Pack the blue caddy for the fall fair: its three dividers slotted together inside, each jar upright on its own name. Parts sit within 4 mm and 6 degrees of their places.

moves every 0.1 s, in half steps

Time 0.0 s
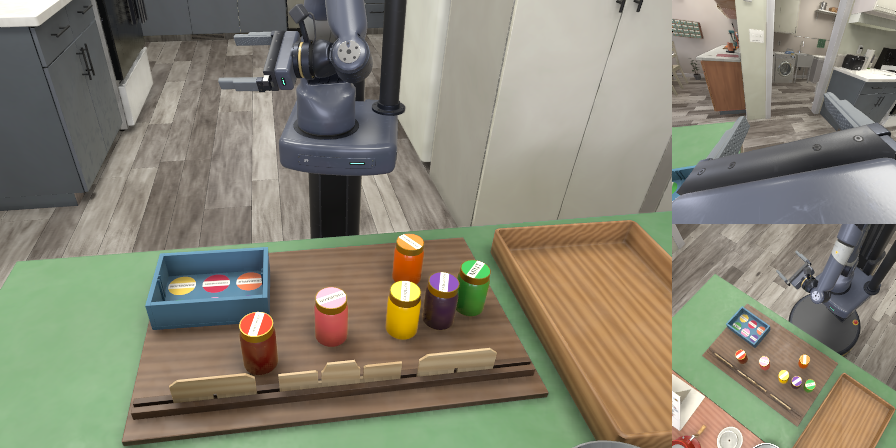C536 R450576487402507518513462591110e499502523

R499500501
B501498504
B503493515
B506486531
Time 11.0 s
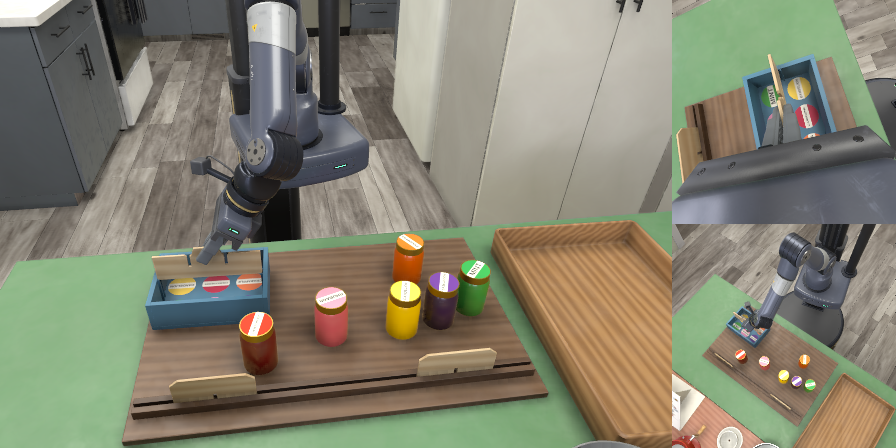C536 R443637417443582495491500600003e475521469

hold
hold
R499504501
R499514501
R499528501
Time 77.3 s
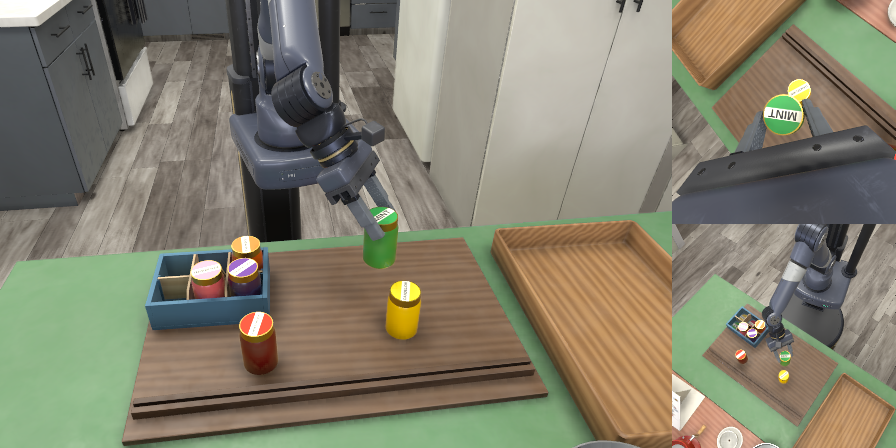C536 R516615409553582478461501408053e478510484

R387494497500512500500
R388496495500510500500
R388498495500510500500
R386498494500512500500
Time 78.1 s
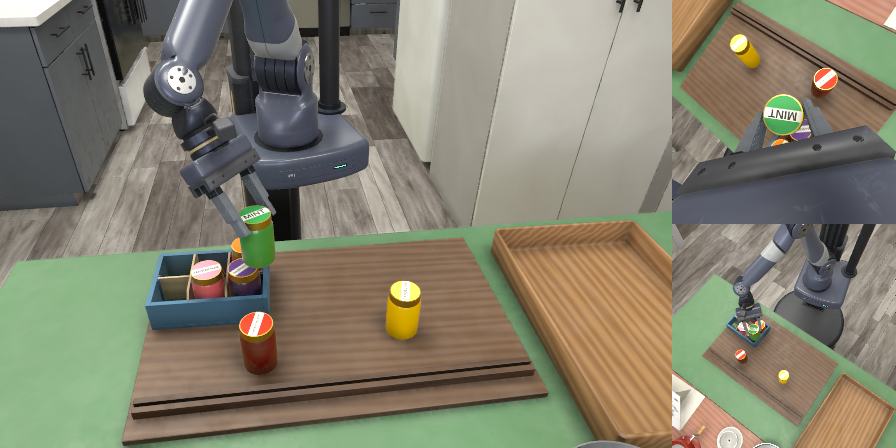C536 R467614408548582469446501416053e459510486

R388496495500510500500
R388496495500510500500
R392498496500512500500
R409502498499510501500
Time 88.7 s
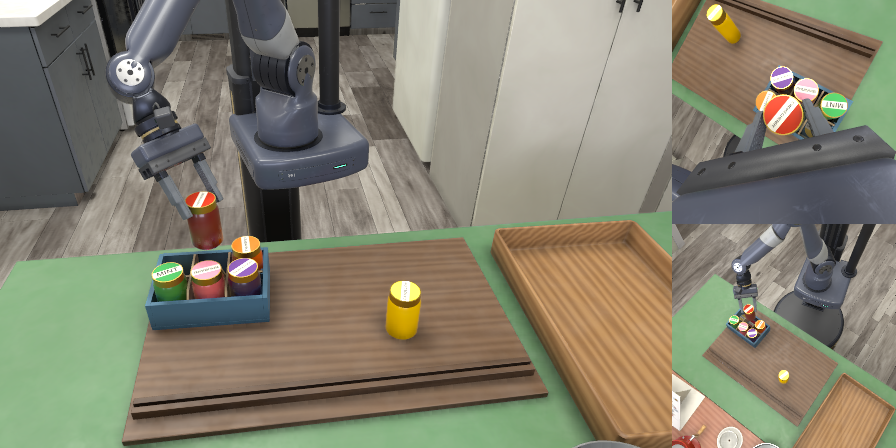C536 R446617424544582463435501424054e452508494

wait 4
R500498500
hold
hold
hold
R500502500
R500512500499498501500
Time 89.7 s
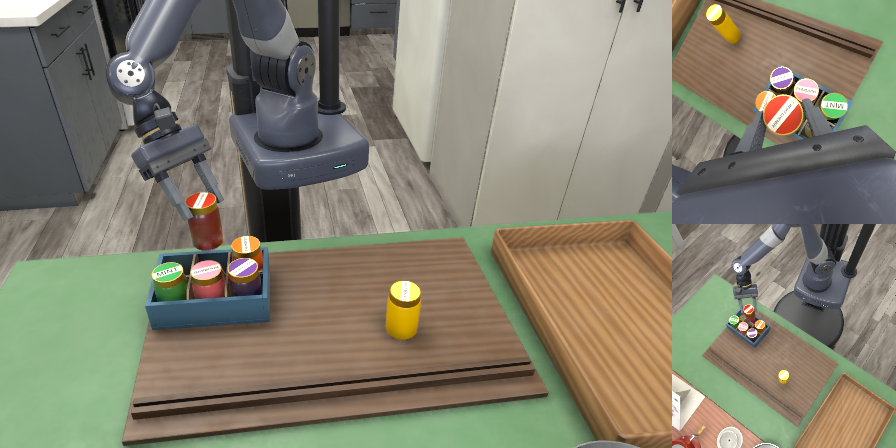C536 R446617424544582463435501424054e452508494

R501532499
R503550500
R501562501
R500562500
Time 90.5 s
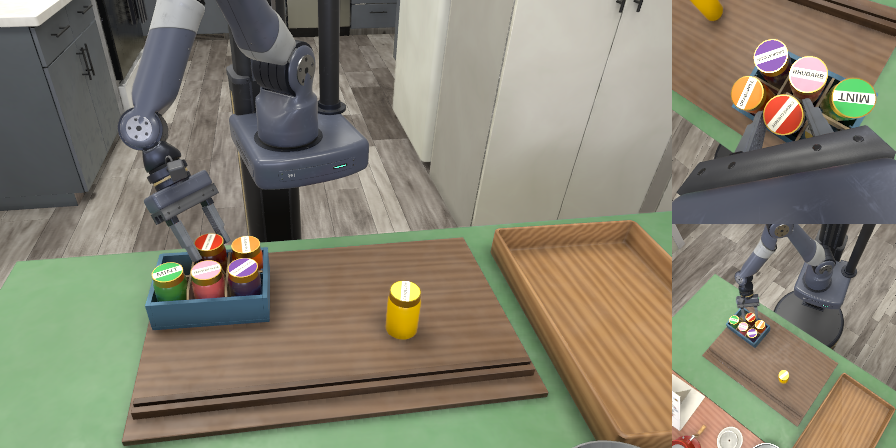C536 R446639423544582463436500423054e443518480

R500514503
R500506503
R500502500
hold
hold
R500498500500500500500
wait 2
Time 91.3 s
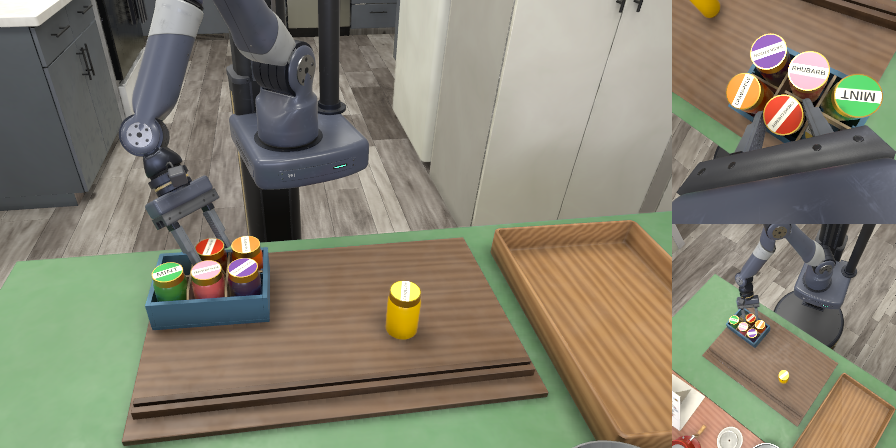C536 R446641423544582463436500423054e442519479

hold
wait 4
R501500501500500500516
hold
hold
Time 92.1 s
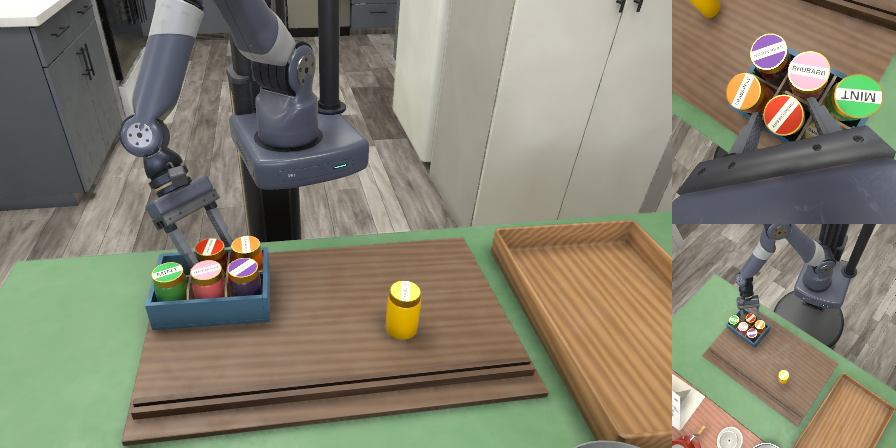C536 R447641423544582463436500423066e442519479

hold
R499498501
hold
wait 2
R501492501
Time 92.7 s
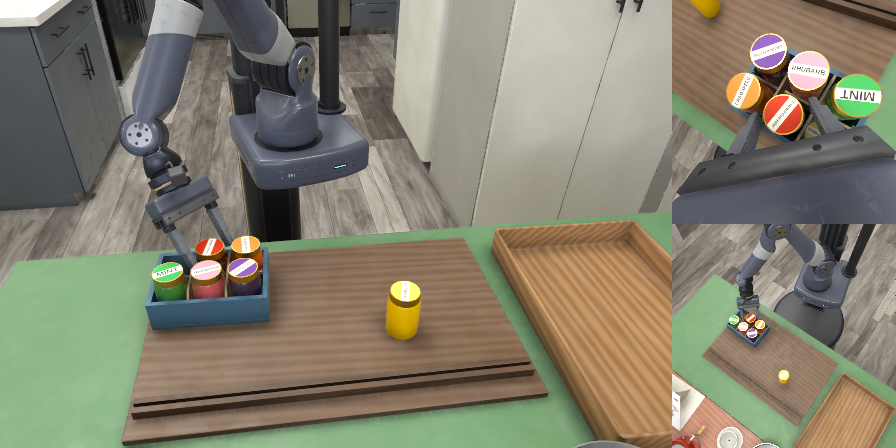C536 R446641423544582463436500423070e442519479

R503482500
R508464497
R518450495500498500500
R548452487499496501500
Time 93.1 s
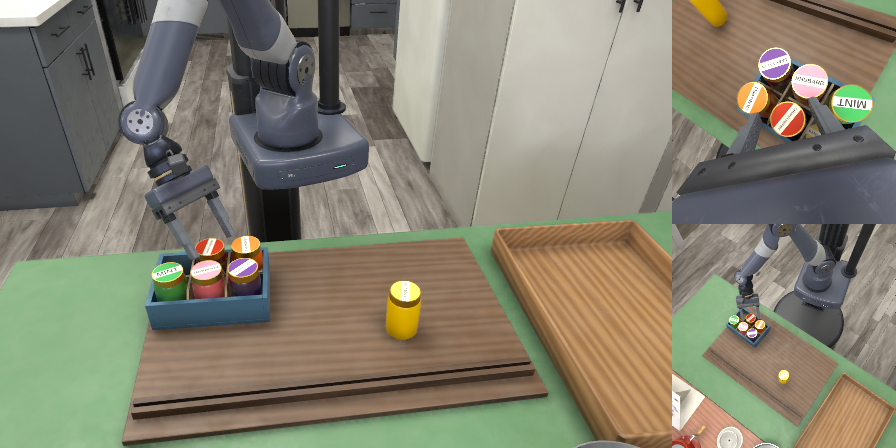C536 R448634423545582463436500423070e446515483

R577466478500494500500
R595484473500494500500
R599498472499494499500
R601504470499494499500
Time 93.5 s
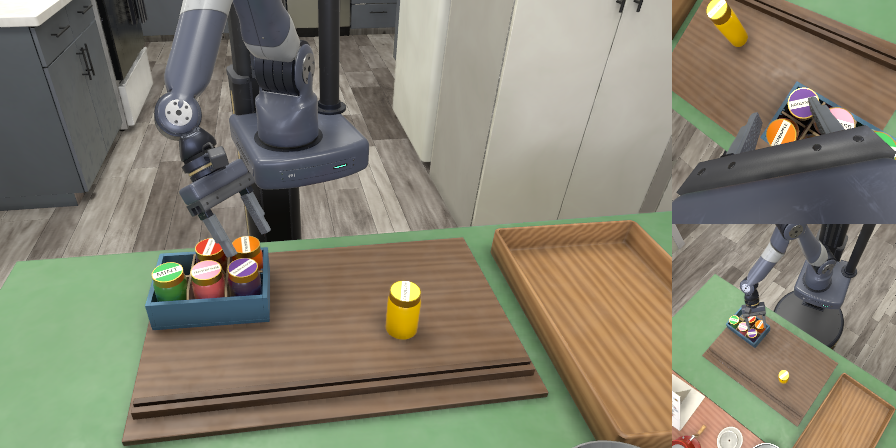C536 R467630417546582465440500420070e457513482

R601506470500494500500
R599506472500494500500
R599506472499492499500
R601504470499492499500
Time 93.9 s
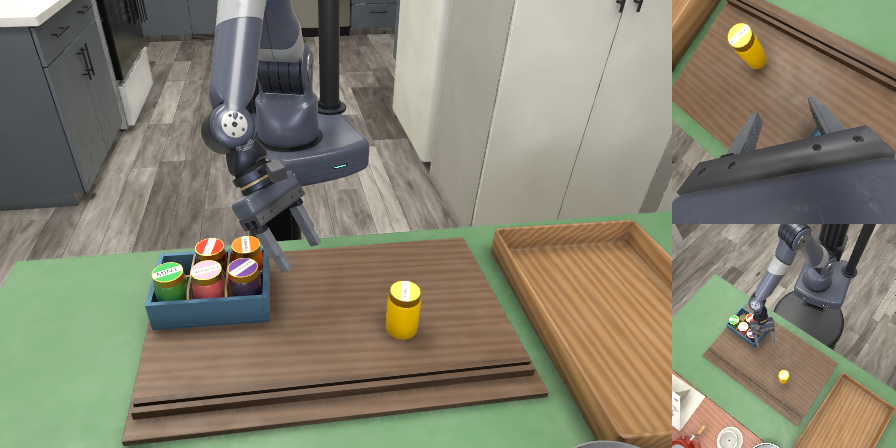C536 R486631411547582467443500418070e467515477

R599504472500494500500
R598504473500494500500
R599504472500494500500
R595506473499494499500
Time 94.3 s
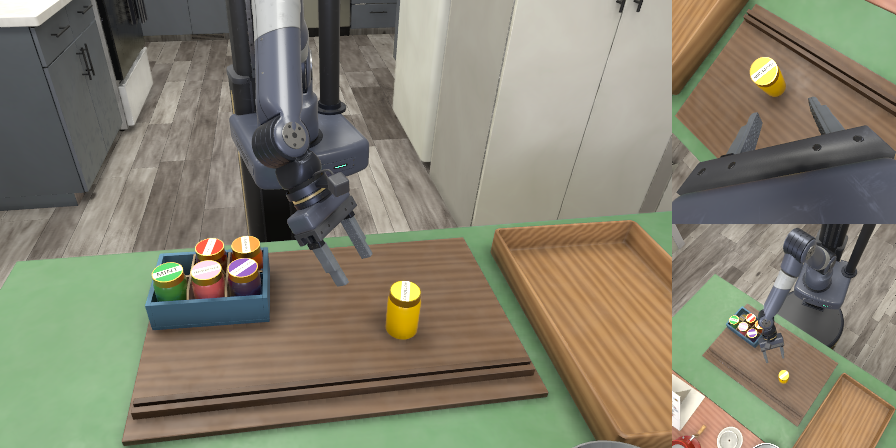C536 R511633403549582470448500415070e478518472

R590504476499494499500
R570502480500494500500
R549502485
R532500491
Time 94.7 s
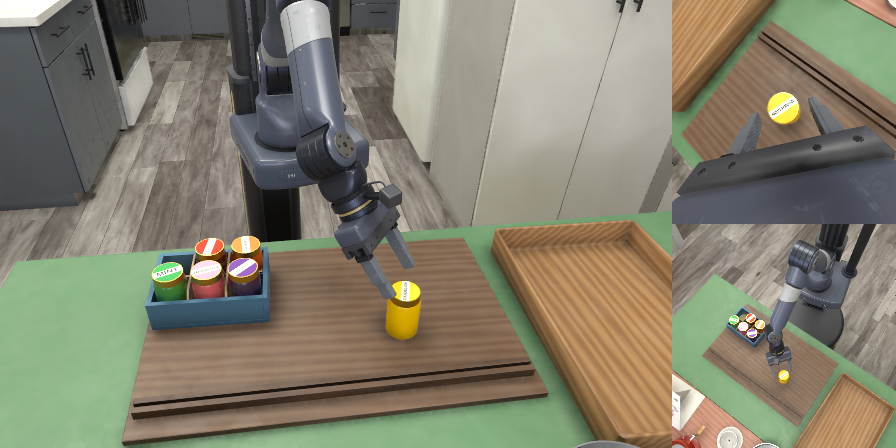C536 R527634398550582472451500413070e486522468

R521500495
R510498498499498499500
R504498498
hold
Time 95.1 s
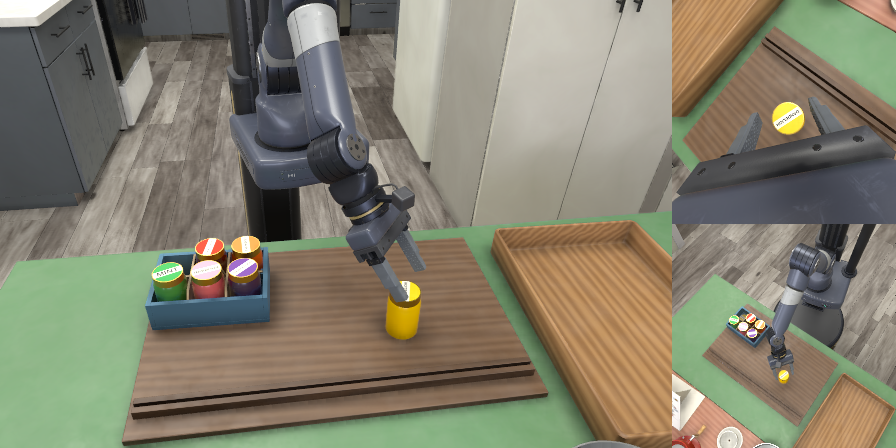C536 R530634397550582472452500412070e488523468

hold
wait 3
R497498503
hold
hold
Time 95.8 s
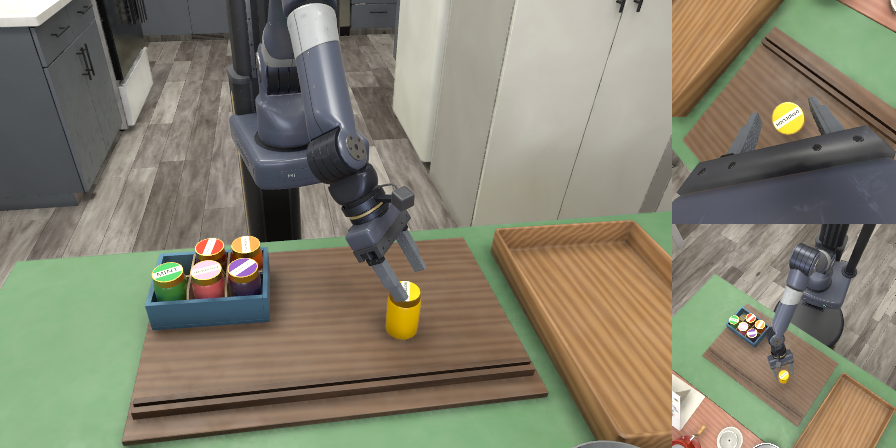C536 R530634397550582472452500412070e487523468

hold
R499506501
R499516501
R497532503
R496542504503502500500
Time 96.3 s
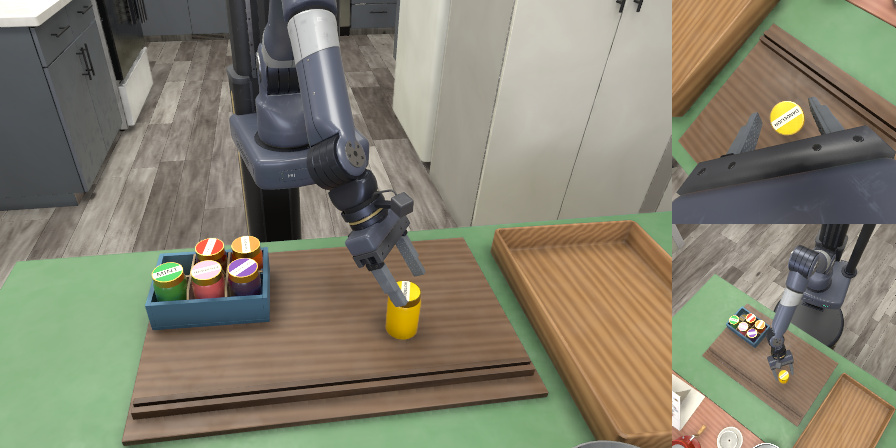C536 R530636397550582472452500412070e488525466

R496536502
R497520500
hold
R497500503
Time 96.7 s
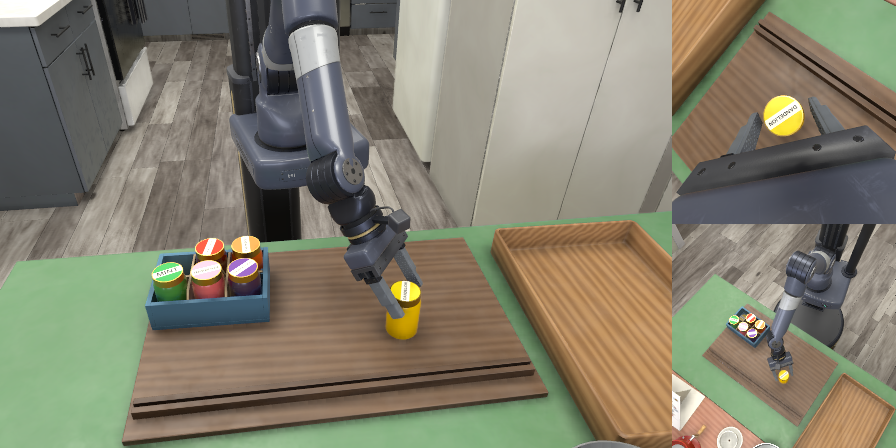C536 R529643397550582473451501413070e488528463

hold
hold
R499498501500500500475
hold
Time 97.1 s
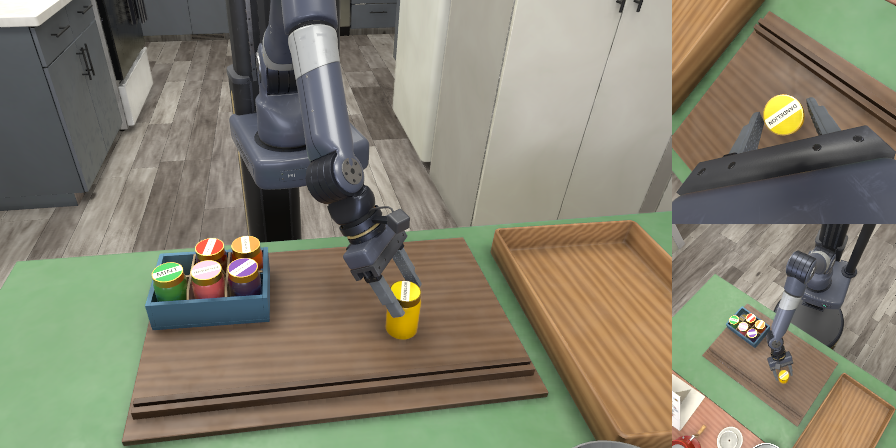C536 R529643397550582473451501413064e488528463

hold
hold
hold
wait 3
R499492501
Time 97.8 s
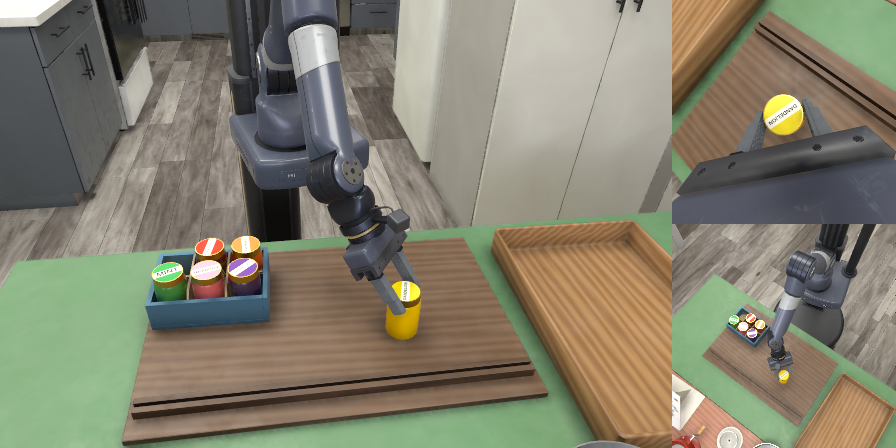C536 R529643397550582473451501413053e488528463

R497480503
R489452503
R476428505
R451418512500502500500
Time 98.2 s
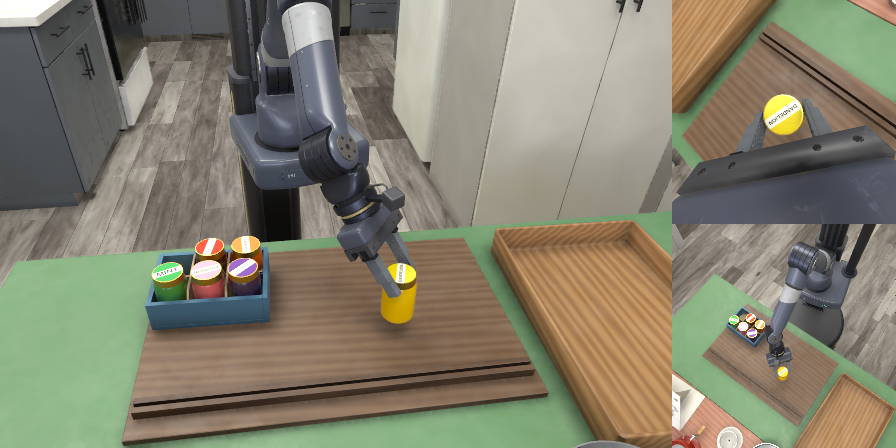C536 R526632398550582473451501413053e486522468

R431422516500504500500
R415436519499506499500
R406452523500506500500
R399462524500506500500
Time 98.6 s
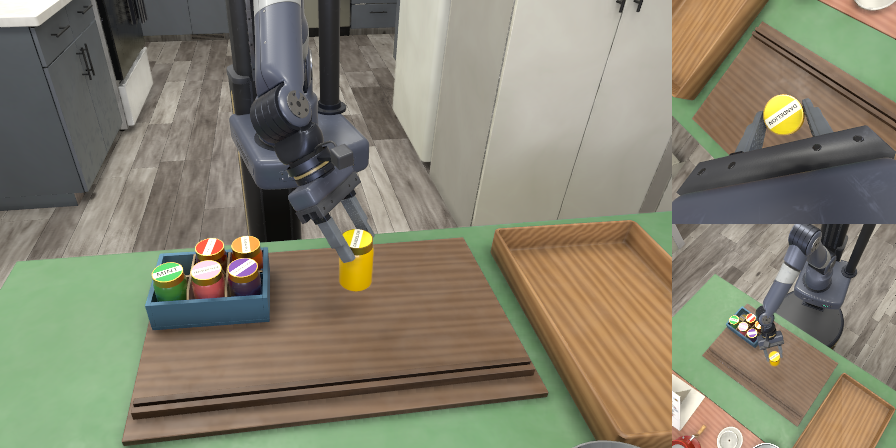C536 R507620403549582471447501415053e476513479

R398472526499506501500
R395480526500506500500
R393484525500506500500
R393488525500506500500
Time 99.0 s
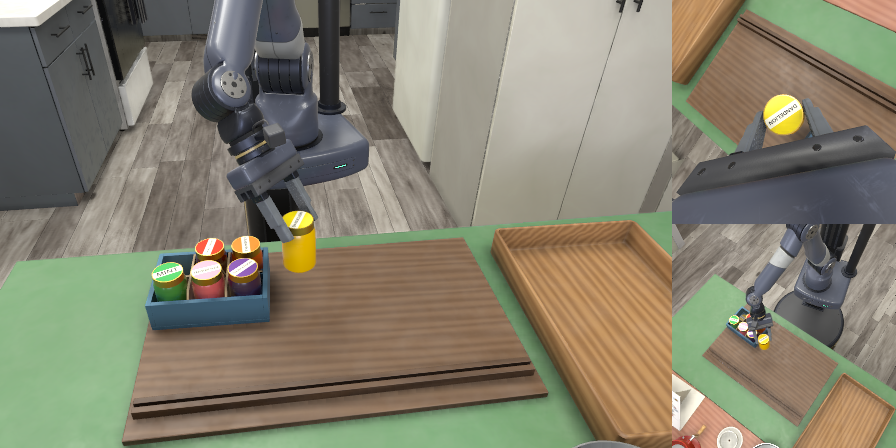C536 R487616408548582468444500417053e467509487

R394492527500504500500
R392494526500504500500
R392494526500506500500
R393494525499506501500
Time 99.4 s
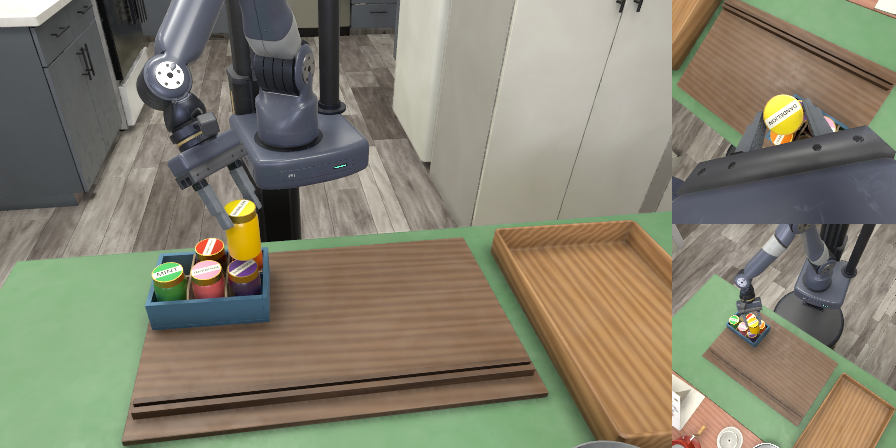C536 R461614415546582466440501420053e459508491

R393494525499506501500
R395494526500506500500
R398496526500506500500
R413500521500506500500
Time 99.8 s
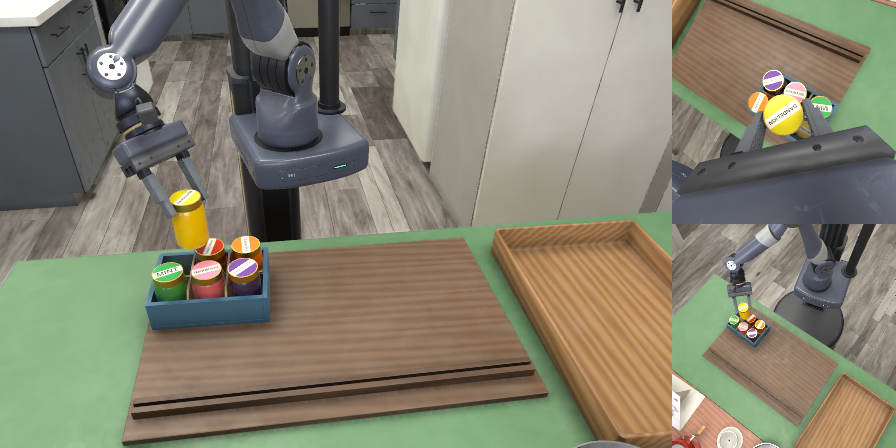C536 R439614421545582464437500422053e450509493

R431504516
R457510509
R476514505499502501500
R490512505
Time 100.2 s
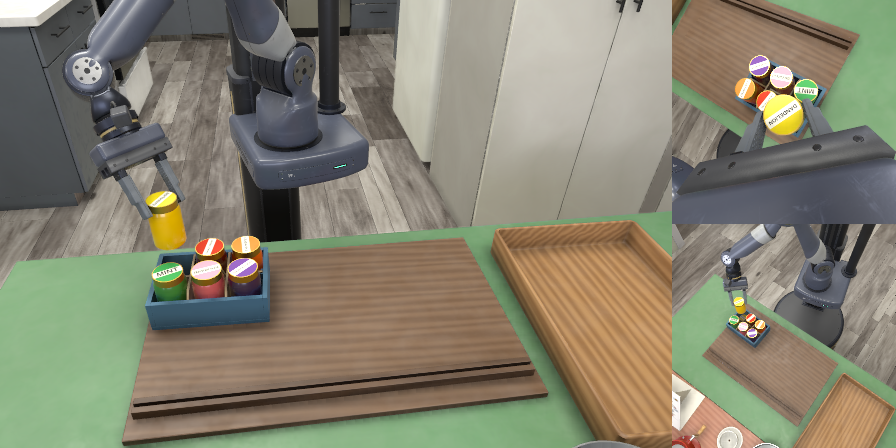C536 R431616423544582463436500423053e445511492

R497504503
R500500500
hold
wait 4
R503498500
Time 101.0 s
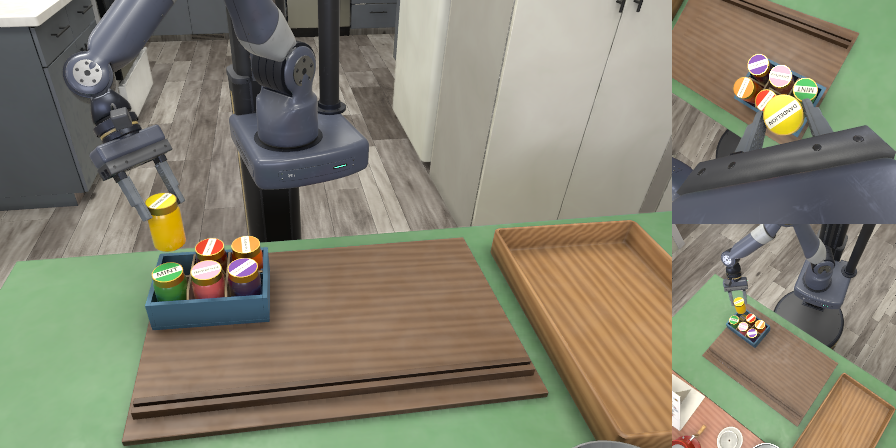C536 R430617423544582463435500424053e444512492

hold
hold
hold
R501504501
R503512500
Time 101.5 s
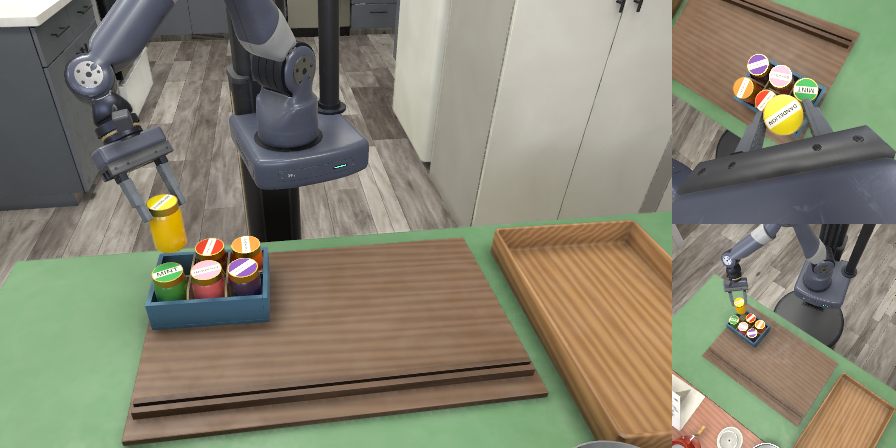C536 R431617423544582463435500424053e444512492

R504532498501500499500
R504550498
R503560500
R501560501
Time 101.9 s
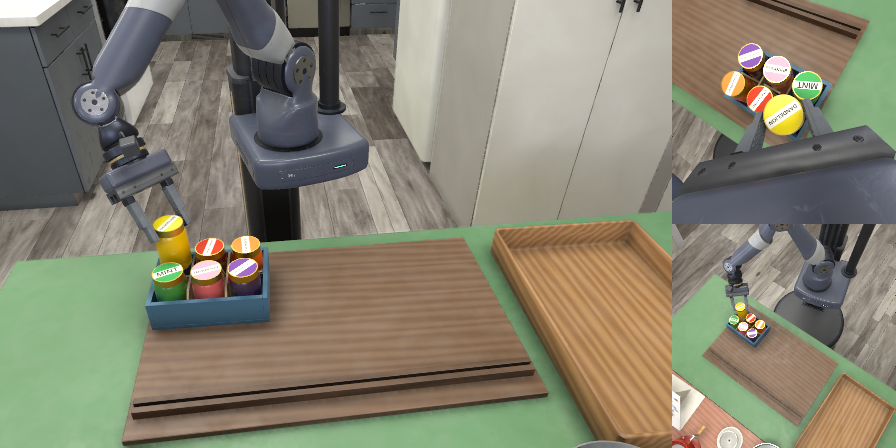C536 R431629422544582463435501424053e440516486

R500556503
R500550503
R500538503
R501526501
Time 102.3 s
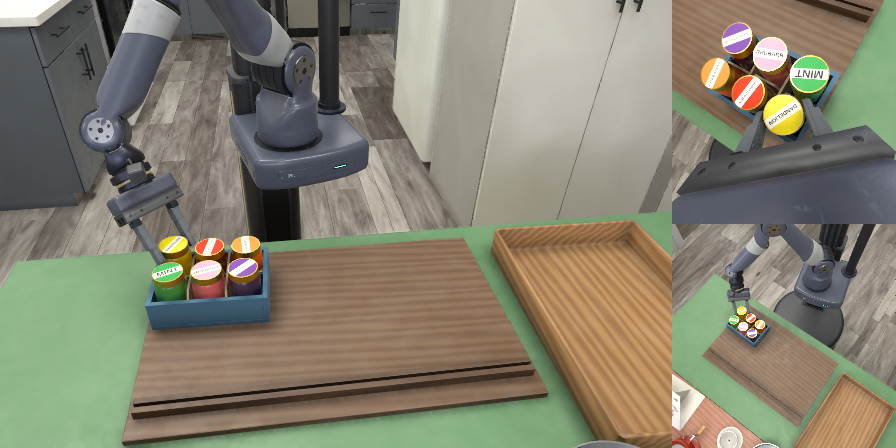C536 R431639422544582463435501424053e436521481

R500514500
R501506501500498500500
hold
hold
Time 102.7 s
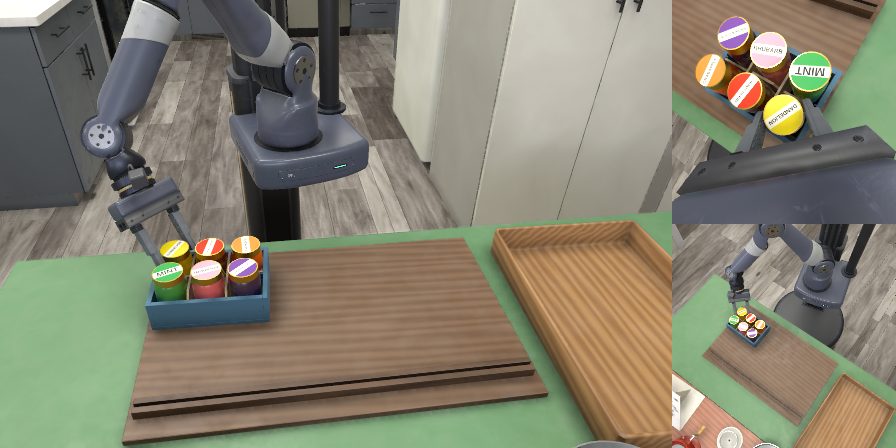C536 R431641422544582464436501423053e435523479

R500500500500500500517
hold
hold
hold
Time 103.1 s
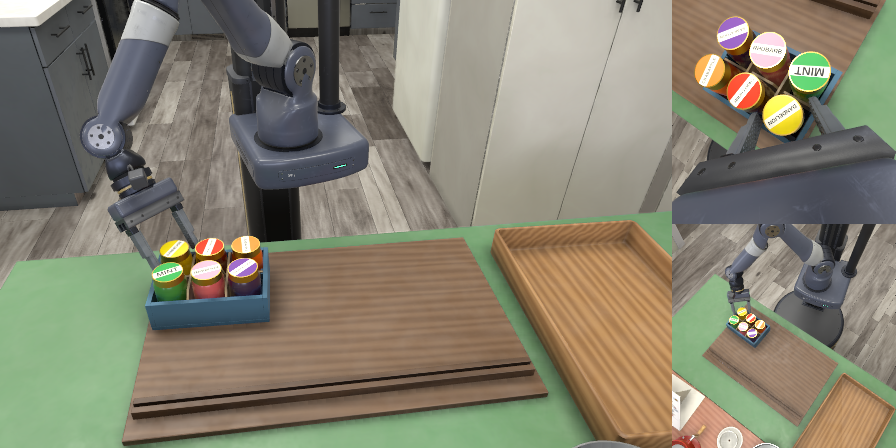C536 R431641422544582464436501423070e435523479

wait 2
R501492501
R501480501
R500456500
R499432501
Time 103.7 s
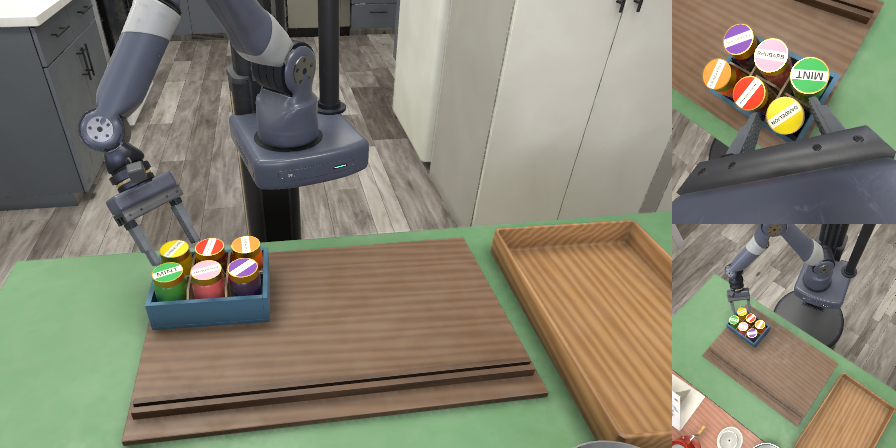C536 R431638422544582464436501423070e437520482

R496412504
R493406507
R492416509
R492432509
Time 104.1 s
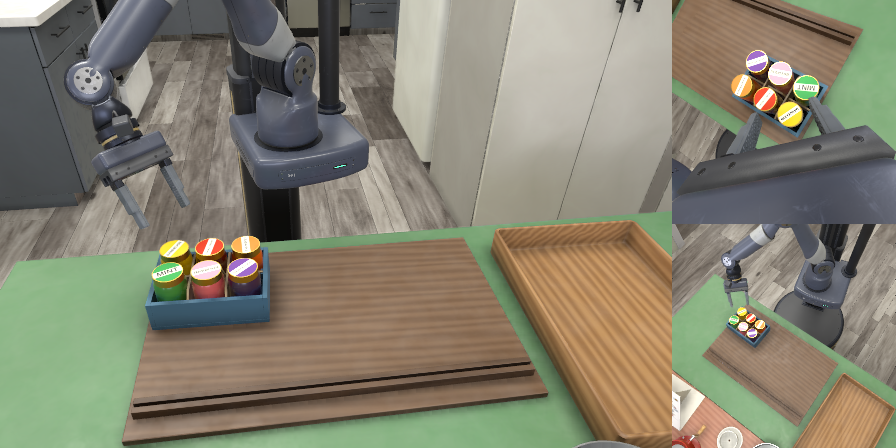C536 R430618423544582464436500423070e443512492

R493456505
R497478503
R500492500
hold
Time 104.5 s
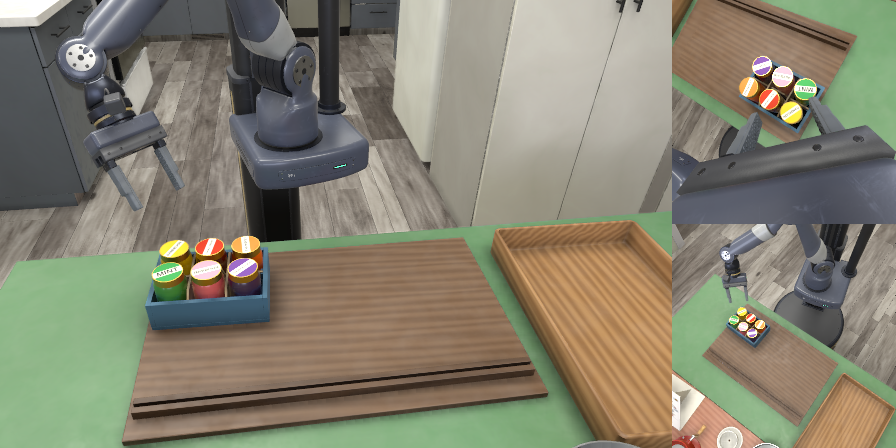C536 R429611424544582464436501423070e445510495

hold
hold
hold
hold
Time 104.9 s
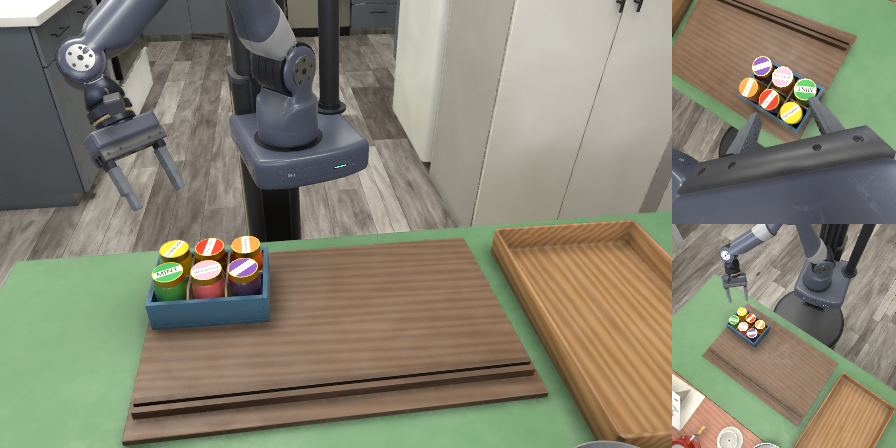C536 R429611424544582464436501423070e445510495

hold
hold
hold
hold
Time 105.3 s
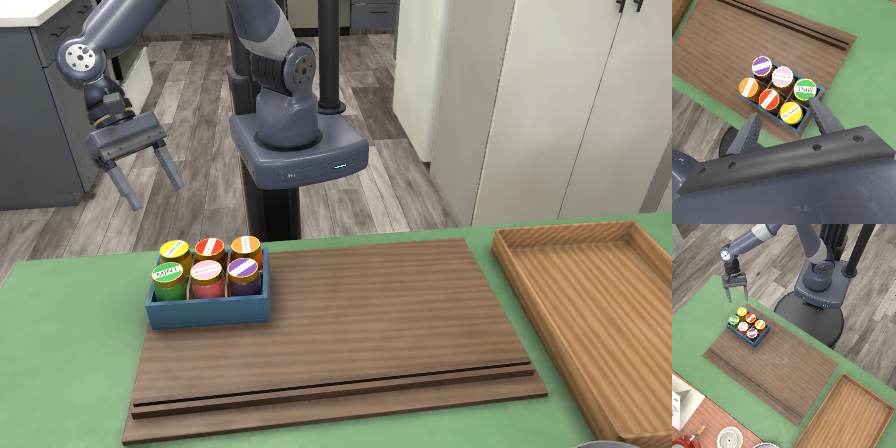C536 R429611424544582464436501423070e445510495

done
